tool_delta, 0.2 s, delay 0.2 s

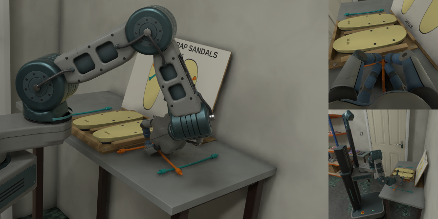R 11 453 1143, -37 50 78, 79 62 -1, 16, tips 0 -18 158, 18 0 157, 0 17 159, -17 0 159. Base. Camera 490, 3 30 95, 100 -10 0

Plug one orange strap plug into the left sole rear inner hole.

R526466490477481484485t500500500i501500500m500487494r513500494 B500500500
